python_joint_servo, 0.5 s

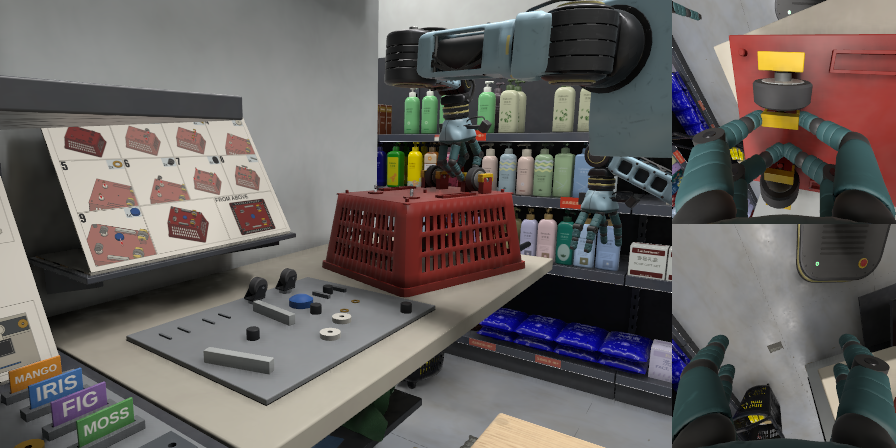R joints -12 15 7 126 18 -115 -87, 333 -302 47, 0 0 -100, 0 100 0, 112, tips 19 -66 131, 19 66 131, -19 66 131, -19 -66 131. L joints 92 20 -92 84 -84 81 158, 501 7 221, 1 -16 -99, -8 98 -16, 30, tips 19 20 129, 19 -26 131, -19 -5 125, -19 5 125. Torso joints 742. Base. Camera -363 887 303, 84 -51 -17, -52 -85 0
right.servo_j([-0.203, 0.259, 0.124, 2.193, 0.306, -1.999, -1.514])
right.gripper.move(0.112)
right.move_thumb(0.019, -0.066, 0.131)
right.move_index(0.019, 0.066, 0.131)
right.move_middle(-0.019, 0.066, 0.131)
right.move_ring(-0.019, -0.066, 0.131)
left.servo_j([1.614, 0.349, -1.602, 1.461, -1.469, 1.405, 2.758])
left.gripper.move(0.030)
left.move_thumb(0.019, 0.020, 0.129)
left.move_index(0.019, -0.026, 0.131)
left.move_middle(-0.019, -0.005, 0.125)
left.move_ring(-0.019, 0.005, 0.125)
torso.move(0.742)
base.move(0.000, 0.000, 0.000)

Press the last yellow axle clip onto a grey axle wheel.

right.servo_j([-0.203, 0.259, 0.125, 2.196, 0.307, -2.002, -1.513])
left.servo_j([1.623, 0.350, -1.600, 1.469, -1.467, 1.414, 2.766])
left.gripper.move(0.015)
left.move_thumb(0.019, -0.008, 0.116)
left.move_index(0.019, 0.020, 0.105)
left.move_middle(-0.019, 0.018, 0.109)
left.move_ring(-0.019, -0.018, 0.109)
